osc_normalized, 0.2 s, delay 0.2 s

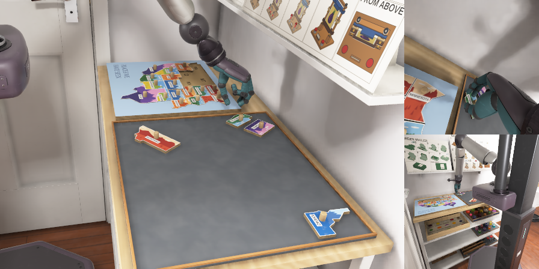R 672 -1 54, 4 -3 -100, 94 -32 5, 21, tips 15 29 124, 24 65 125, 6 65 125, -10 40 66, -21 39 60. Base. Camera 165 -879 511, 37 79 -49, 92 -39 6

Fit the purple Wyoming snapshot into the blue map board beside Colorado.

[0.052, -0.144, -0.005, 0.009, -0.001, -0.011, 0.57, 0.000, 0.000, 0.000, 0.000, 0.000, 0.000, 0.000, 0.000, 0.000, 0.000, 0.000, 0.000, 0.000, 0.000, 0.000, 0.000, 0.000, 0.000]
